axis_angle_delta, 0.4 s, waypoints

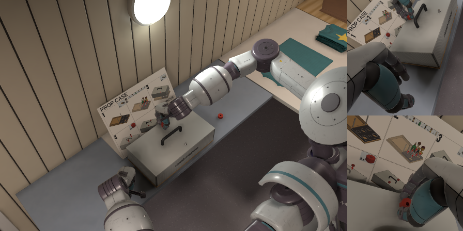R 774 143 933, 0 3 -100, 96 -26 -1, 18, tips 21 38 153, 30 75 154, 6 79 154. L 591 493 969, 1 0 -100, -71 70 -1, 34, tips 21 -31 154, 30 -85 155, 6 -86 155. Base. Camera -3 802 2230, 46 -44 -77, -68 -73 0

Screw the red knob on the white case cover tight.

right position: 0.0 -0.1 0.0; rotation: -0.06 0.02 -1.00 23.4; gripper: 0.3; thumb: 0.3 2.0 -0.7; index: 0.0 -1.3 -0.5; middle: 0.1 -0.9 -0.3
left position: -0.1 0.0 0.0; rotation: -0.60 -0.80 0.08 0.1; gripper: 3.4; thumb: 0.0 0.0 0.0; middle: 0.0 0.1 0.0
base: 0.0 0.0 0.0
